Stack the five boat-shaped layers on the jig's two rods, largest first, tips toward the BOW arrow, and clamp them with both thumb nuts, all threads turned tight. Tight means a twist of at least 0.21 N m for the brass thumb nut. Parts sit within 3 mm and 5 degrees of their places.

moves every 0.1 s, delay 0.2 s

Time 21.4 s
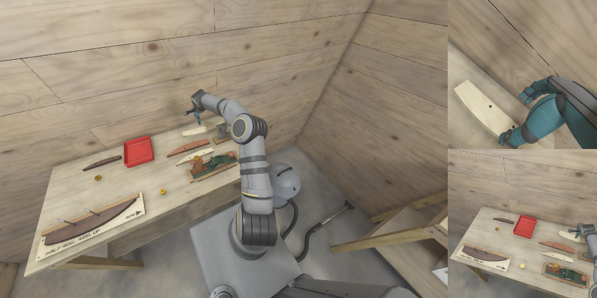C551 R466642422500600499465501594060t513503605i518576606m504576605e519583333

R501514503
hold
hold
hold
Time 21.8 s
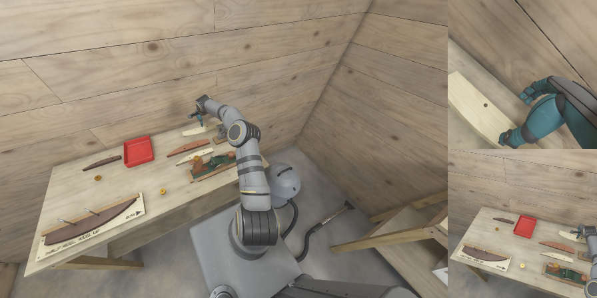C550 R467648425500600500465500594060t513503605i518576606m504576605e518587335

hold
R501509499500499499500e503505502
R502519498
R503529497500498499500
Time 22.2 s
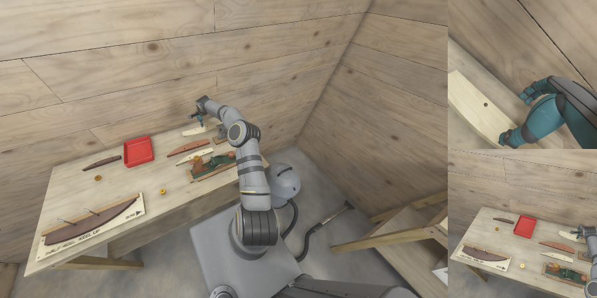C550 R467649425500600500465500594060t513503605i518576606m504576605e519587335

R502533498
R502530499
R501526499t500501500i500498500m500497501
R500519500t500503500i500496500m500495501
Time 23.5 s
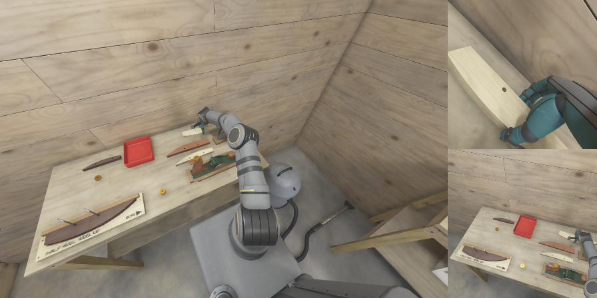C550 R467664424501600500463500593048t513506605i518567606m504568605e519593337

Rt500510499i500497499m500496500
Rt501516499i500495499m500495500
Rt501513499
Rt501513499i500492499m500494499
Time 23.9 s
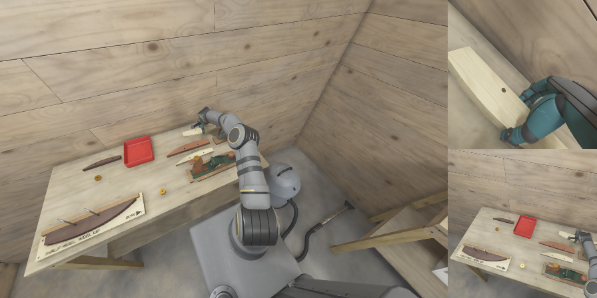C550 R468664424501600500463500593045t513509605i518567605m504567605e519593337

R500493500t500512499
R500482500t500511499
R500464498i500493499
R499445494
R498434486t500511499
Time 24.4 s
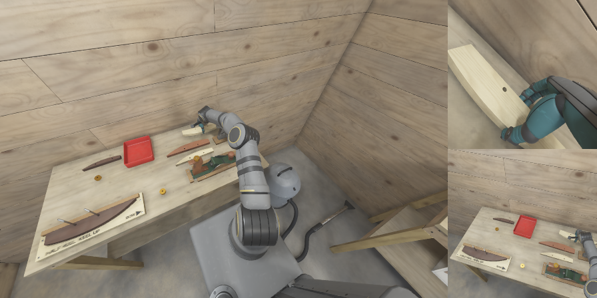C551 R468660424501600500463500593045t513508605i518566605m504566605e519590337

R495430475500499500500e512456480
R492436462i499494499m500495499
R490447448500498500500t501511499
R488461437
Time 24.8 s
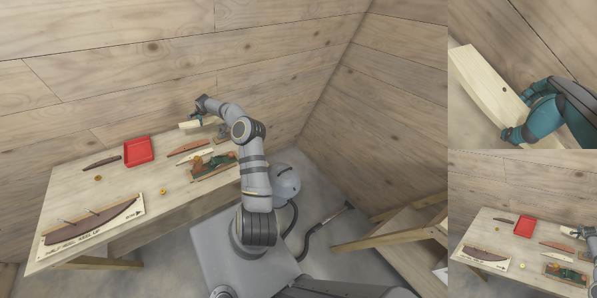C551 R466637416500600501463500593045t513508605i518566605m504566605e522577331

R487475429499498500500
R486486425499498500500
R486494424
R486499423499498499500e496466450
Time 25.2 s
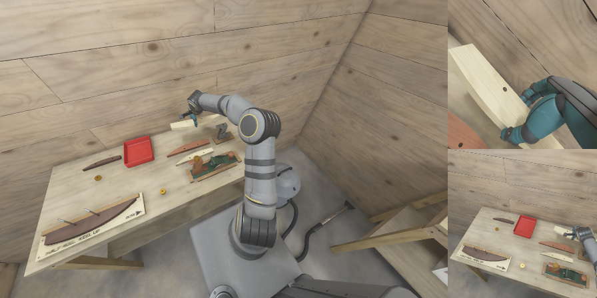C550 R461628395500600501461499592045t513508605i517566605m503566605e525561317

R485500422499498499500e494471449
R485501423499498499500t499510499
R485501423499498500500
R485501423499498500500
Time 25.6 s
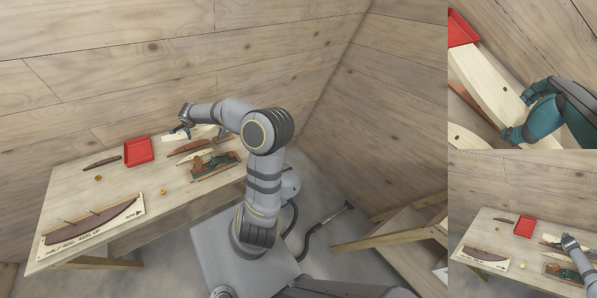C550 R457628373501600501459499591045t513508604i517566605m503566605e523550301

R486501423499498500500
R486502423499498499500
R486502424499498499500
R486501430499498500500
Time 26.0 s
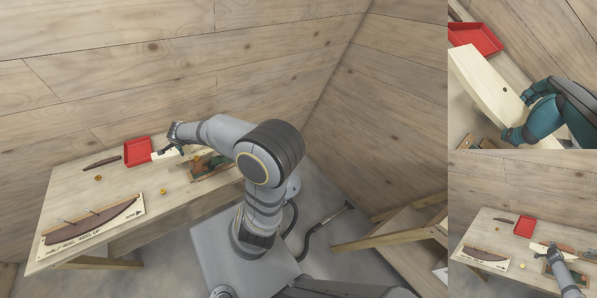C550 R452628349501600501457499590045t512508604i517566605m503566605e518545279

R489500441499498500500
R493499459
R497499477
hold
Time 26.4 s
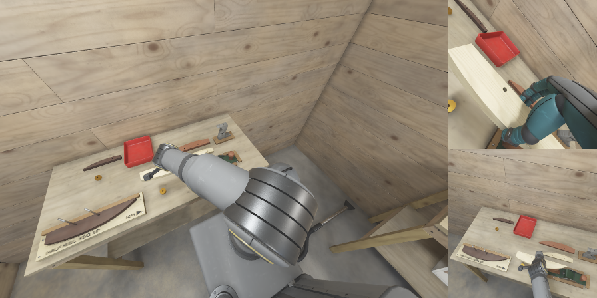C550 R449629328501600501455500589045t512508604i517566605m503566605e516547261

R499500498
hold
hold
hold
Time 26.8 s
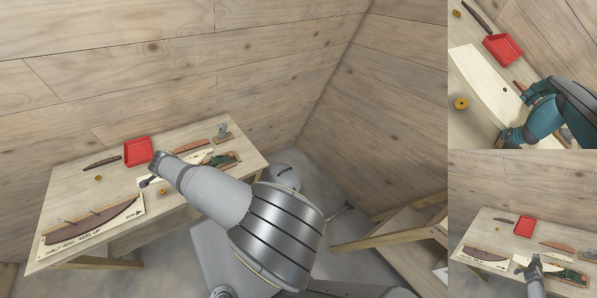C550 R448629326501600500455500589045t512508604i517566605m503566605e516547259

R501499501
hold
B500502500
B500509500
B500521500
Ri500495500 B500533500
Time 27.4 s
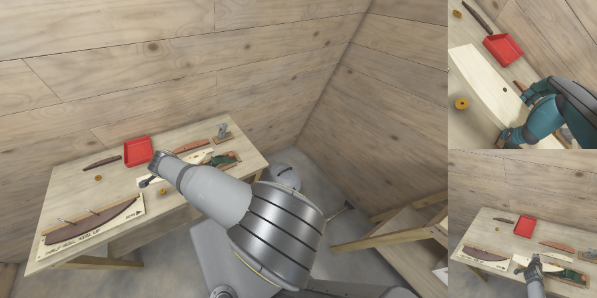C550 R448629326501600500455500589045t512508604i517566605m503566605e516547259

B500543499
B500552499
B499560499
B499566500
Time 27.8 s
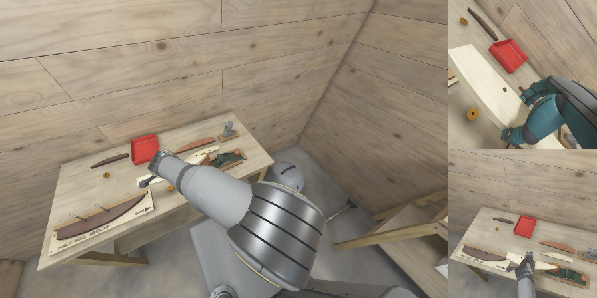C550 R448629326501600500455500589045t512508604i517566605m503566605e516547259

B499571500
B500574500
B500574499
B500573499
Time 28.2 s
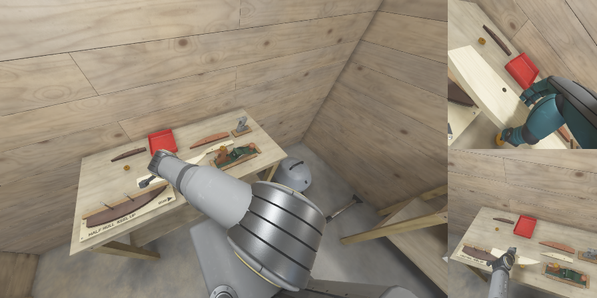C550 R448629326501600500455500589045t512508604i517566605m503566605e516547259

B500569499
B499565500
B499557500
B500549500
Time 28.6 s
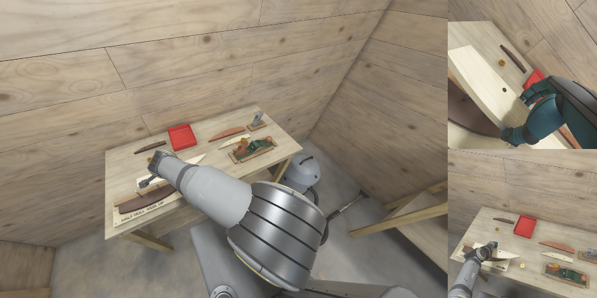C550 R448629326501600500455500589045t512508604i517566605m503566605e517547259

B500539499
B500529499
B500517500
hold
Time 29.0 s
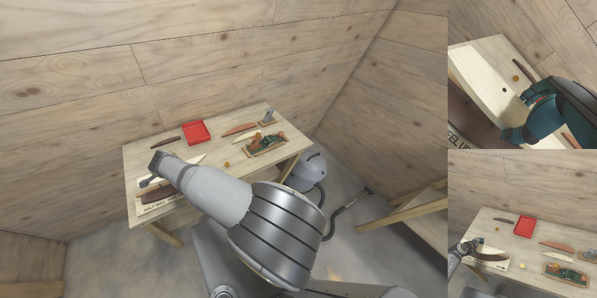C550 R449629327501600500455500589045t512508604i517566605m503566605e517547259

hold
hold
hold
Rt501511499m500495498
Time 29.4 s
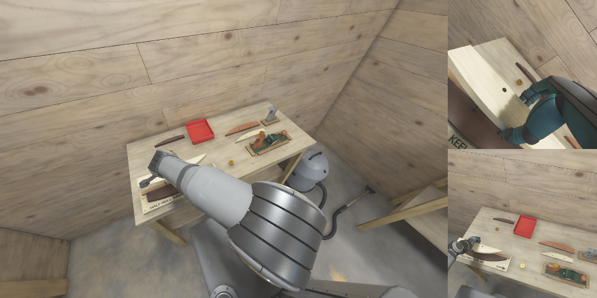C550 R448629326501600500455500589045t512508604i517566605m503566605e516547259

hold
hold
R499507501t501513499i500493499m500494498
R497515501501499499500t501518498i500490498m500492498
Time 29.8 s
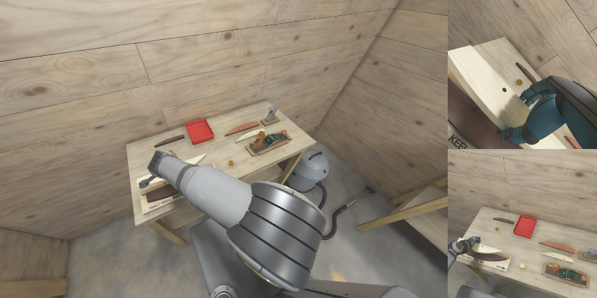C550 R448629326501600500455500589045t513508604i517566605m503566605e516547259

R497518501t501519498i500489498
R498516501t501520497i500489498m500492498
R500509501500500500500
hold
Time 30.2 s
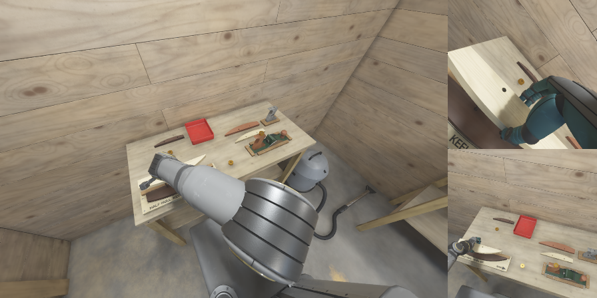C550 R447633326502600501454500589045t513508604i517565605m503565604e514547261

R501501501
hold
hold
hold
Rt500520498
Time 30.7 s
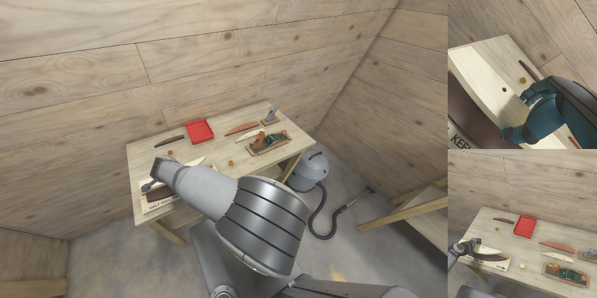C550 R447634326502600501454500589044t513508604i517565605m503565604e513547261

hold
R501500502
hold
hold
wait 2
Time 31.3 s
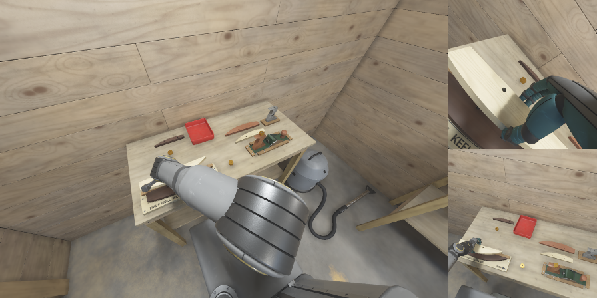C550 R448635327502600501454500589044t513508605i517565605m503565604e513547262

R500499501499500501500
R500500501499499502500
R500502501
R500503501499499502500
R500504501
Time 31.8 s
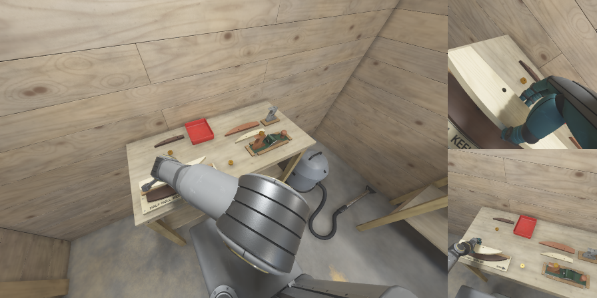C550 R447635327501600500454500589044t513508605i517565605m503565604e513547262

R500504501
R501506501
R501507501
R501507501
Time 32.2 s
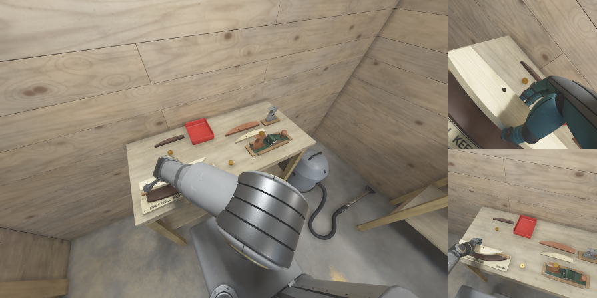C550 R447637327500600500454500589044t513508605i517565605m503565604e513547263

R500507501
R500507501
R501507501
R501506501
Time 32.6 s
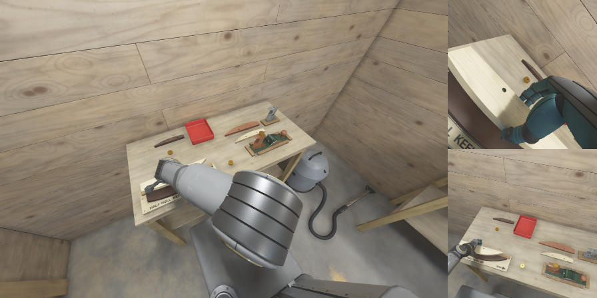C550 R447639327500600500454500589044t513508605i517565605m503565604e511547263

R501506501
R500505501
R500505501
R500505501
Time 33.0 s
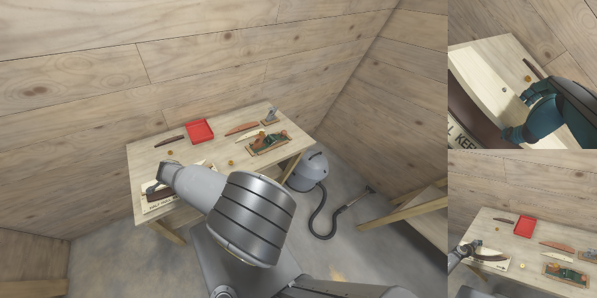C550 R447641327500600500453500588044t513508605i517565605m503565604e510547263

R500506501t499520497m501492498
R501505501
R501503501
hold
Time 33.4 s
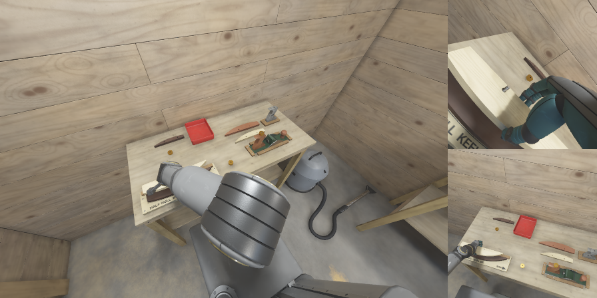C550 R447643327500600500454500589044t512508605i518565605m504565604e508548263

hold
R500507501
R500514501
R500522501
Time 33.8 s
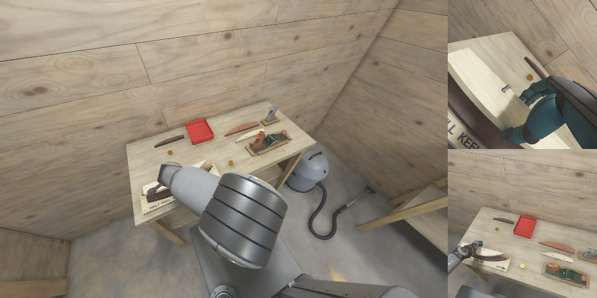C550 R447643327500600500454500589044t512508605i518565605m504565604e508548263

R500526501
R500526501
R501522501
R501516501
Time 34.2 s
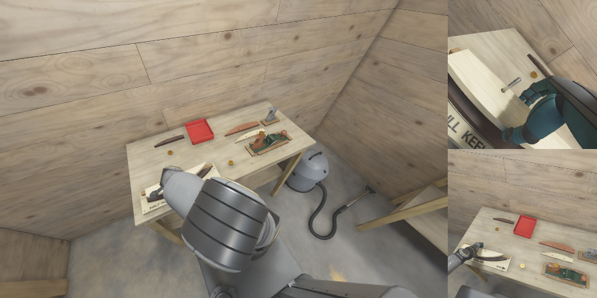C550 R447651327500600500454500589044t512508605i518565605m504565604e500551262

R501510501t501520498
hold
hold
hold
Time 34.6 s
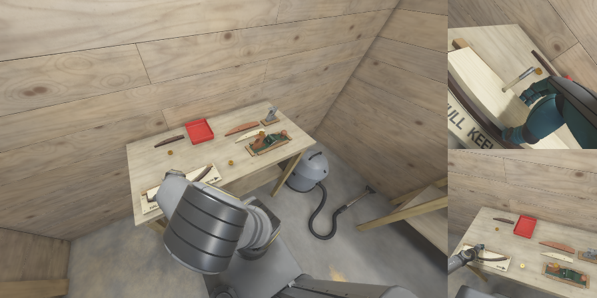C550 R447655326500600500454500589044t512508605i518565605m504565604e496552262

hold
R500501501t501510499i500495499m500496499
Rt500500499i500499500m500499500
Rt500499500i500501500m500501500
Rt500499500i500502500m500502500
Rt500499500i500503500m500503500
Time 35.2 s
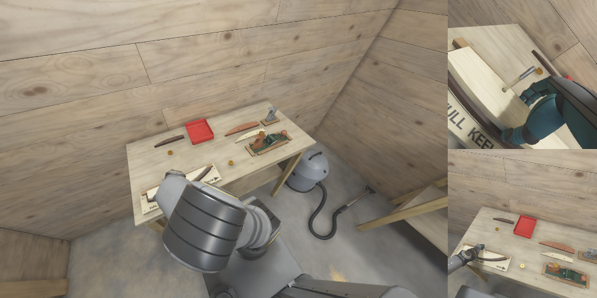C550 R447655327500600500454500589047t512506604i518566605m504566604e496552262

R501500501t500498500i500503500m500503500
Rt500494500i500508500m500508500
Rt500495500i500508500
Rt501498500
Rt501501500m500503501
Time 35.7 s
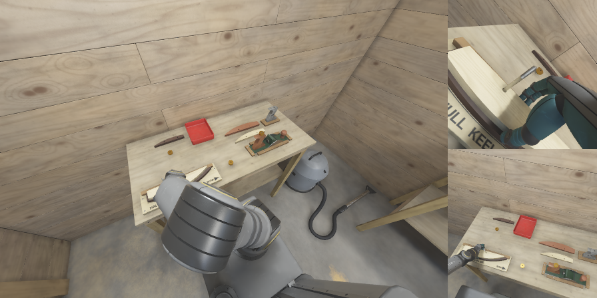C550 R447656327500600500453500589057t512502604i518572605m504572605e496552262

R497494504500501501500
R492484509501501503500t500501500
R485469518502502507500
R480452528502502511500
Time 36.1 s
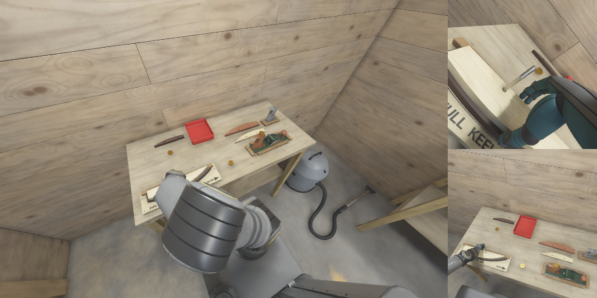C550 R447655327499600500454500589062t513502604i518576605m504576605e497552263

R479440537502503514500
R482433543502504516500
R489431547502505516500t500502500i500498500
R495430549501506515500t500507501i500495501m500498500
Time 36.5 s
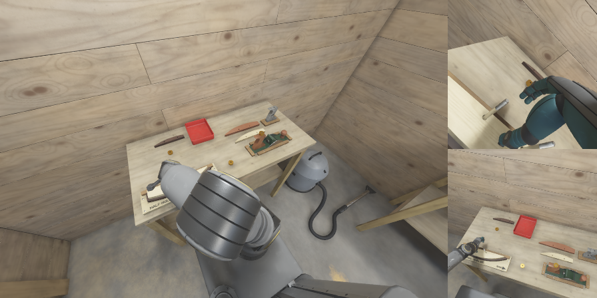C550 R440640335488599502456493590062t513502604i518576605m504576606e505548268

R504433552500506514500t500503500i500497500
R512436555499506514500t500504500i500497500
R520442558499506513500t500510500i500494500m500497500
R528447561498507513500t500501500i500499500m500499500
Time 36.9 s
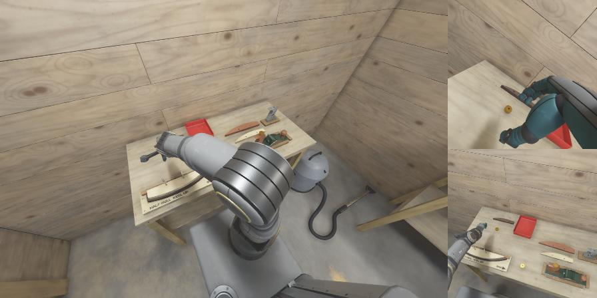C550 R439616353470595504465485592055t513506605i518572605m504575606e516545277

R536454563498507512500t500498500i500501500m500498500
R543461565497507511500
R548471565497506509500i500502500
R553480565496506507500e524507539
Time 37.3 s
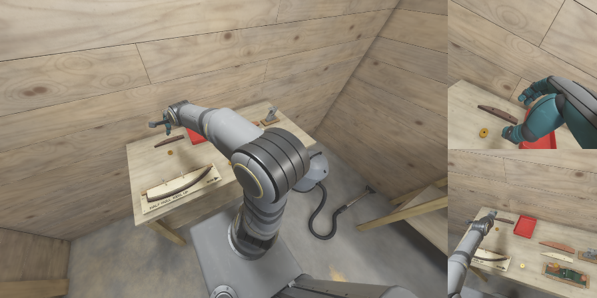C550 R448600372458591504474483595052t513507605i518571605m504573606e520545283

R557491564496506506500
R561500562496505505500
R562509559497505503500
R563518555497504501500
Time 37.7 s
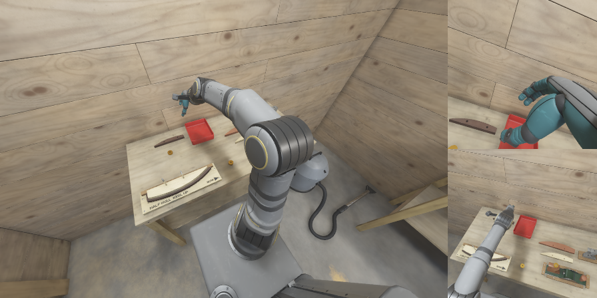C550 R465595392452588503481486597053t513506605i518572605m504573606e528548295

R563526551498504499500
R564533547498503497500
R564538542498502495500
R563542538499501494500
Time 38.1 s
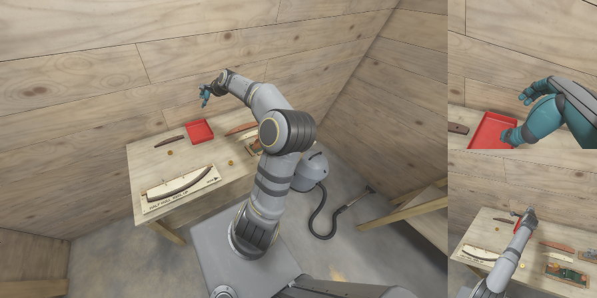C550 R485602409452588502485489598053t513506605i518572605m504573606e536555308

R561546534499499492500
R561550531500498489500
R560552527500496486500
R558555524501494483500
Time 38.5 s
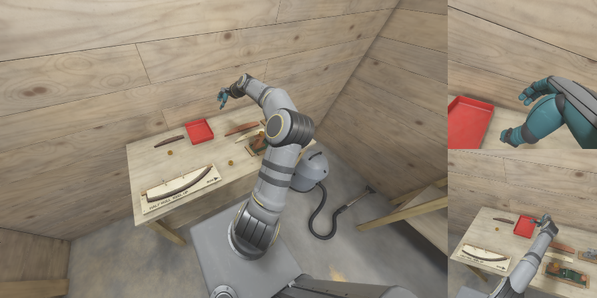C550 R502614419457590501484492598053t513506605i518572605m504573606e542565318

R556557521502490480500
R553561519503486477500
R545557516503484476500
R534550512503484477500
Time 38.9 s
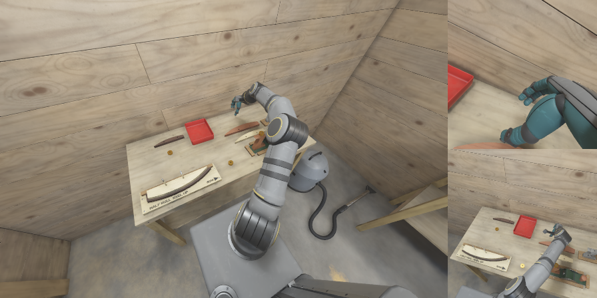C550 R524634427478598499473495596053t513506605i518572605m504573606e546577326

R521535508502487482500
R511520504
hold
hold
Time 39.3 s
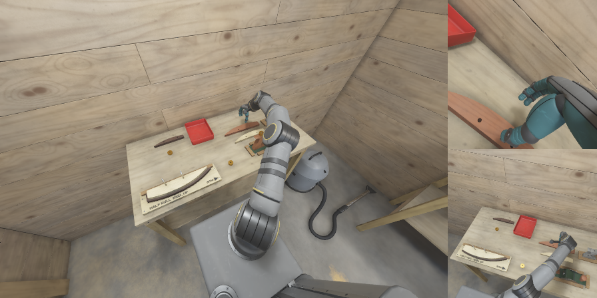C551 R533647430498600499459500591053t513506605i518572605m504573606e546586331

hold
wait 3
R499499499
hold
hold
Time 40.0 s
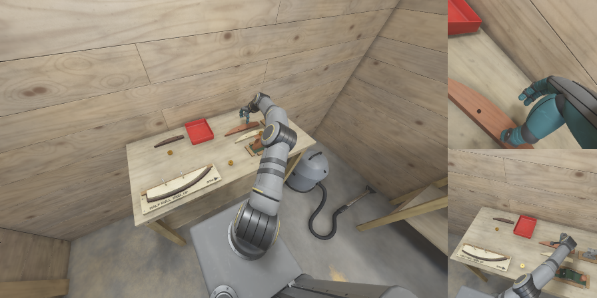C550 R534648431500600500457501590053t513506605i518572605m504573606e546586331

hold
R500509501501501500500
R500519502
R500530502
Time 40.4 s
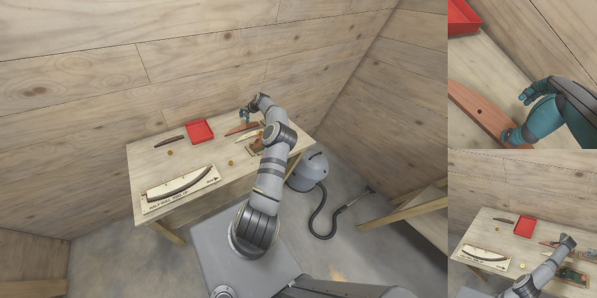C550 R534648430500600500457500590053t513506605i518572605m504573606e546586331

R500534502500501500500
R500531501
R500526500t500502500i500497500m500497500
R500518500t500505500i500495500m500495500
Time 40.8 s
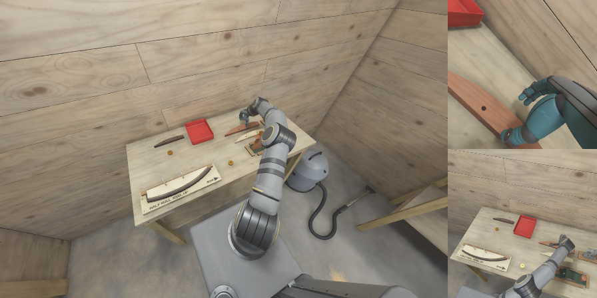C550 R534657431500600500458500591053t513506605i518572605m504573606e546590333

R500513500m500495500
Rt500505500i500495500m500495500
R500504500t500504500i500495500m500495500
Rt500504500i500495500m500494500
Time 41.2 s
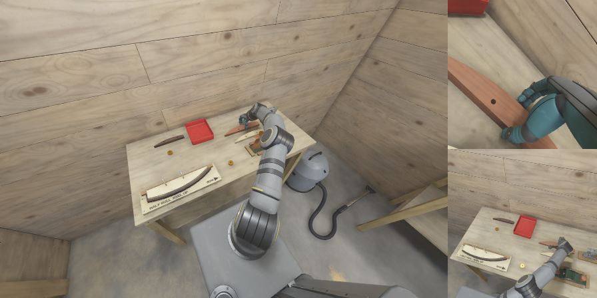C550 R534664431500600500459500591044t513511605i518567605m504567606e546593334

Rt500499500i500495500m500494500
Rt500502500i500498500m500499500
Rt500508499i500496499m500499499
Rt501514498i500495499m500498499
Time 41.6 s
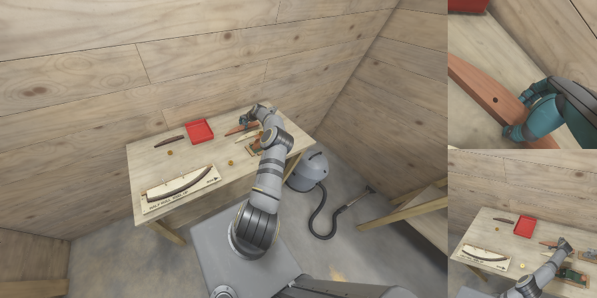C550 R534664431500600500459500591040t513510605i518563606m504563606e546593334

Rt501514498i500494499
Rt501514498i500492499m500495499
Rm500494499
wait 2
R499488500
R499474499t500512499m500495499
R498453498500499500500t500511499i499493499e502479492
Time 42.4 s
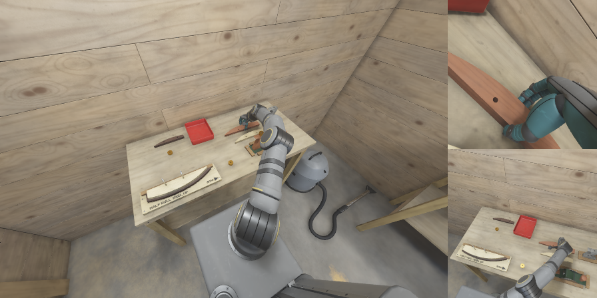C551 R534663431500600500459500591038t513513604i518563605m504564606e546593333

R497438495500497500500m500496499
R492429490500491500500
R486429483500485500500
R478442473500477500500i500494499
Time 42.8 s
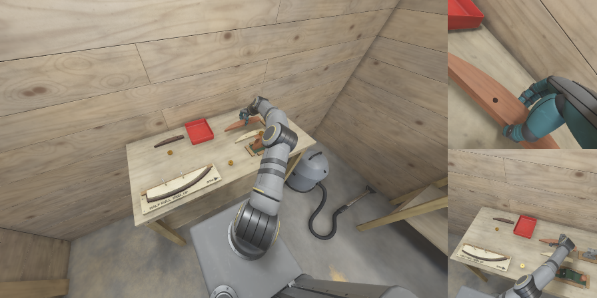C551 R532644429500600500454500589038t513512605i517563605m504564606e547585330

R472458466500471500500
R468476461500466500500
R466489459499464500500
R466497459499464500500
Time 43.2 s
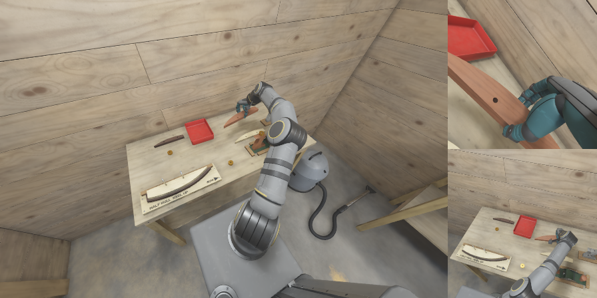C550 R524631419501600501430500571038t513512605i517563605m504564606e549577325

R466500459499464500500
R466500459499464501500
R466500458499464501500
R466500458499463501500
